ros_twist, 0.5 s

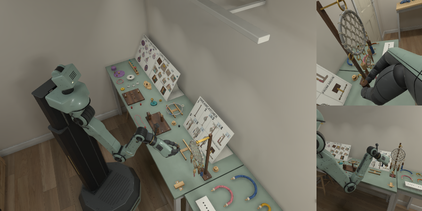R 640 179 251, 35 70 -63, 82 -56 -16, 4, tips 20 38 149, 21 71 151, 8 53 80, -14 50 71. Base. Camera 1050 -619 1519, -39 60 -70, 87 49 -7

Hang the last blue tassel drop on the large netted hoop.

twist: {linear: {x: 0.096, y: -0.033, z: 0.009}, angular: {x: 0.25, y: 0.15, z: -0.08}}
gripper: {position: 0.000}
thumb: {thumb_x: 0.000, thumb_y: 0.000, thumb_z: 0.000}
index: {index_x: 0.000, index_y: 0.000, index_z: 0.000}
middle: {middle_x: 0.000, middle_y: 0.000, middle_z: 0.000}
ring: {ring_x: 0.000, ring_y: 0.000, ring_z: 0.000}
cmd_vel: {linear: {x: 0.000, y: 0.000}, angular: {z: 0.000}}
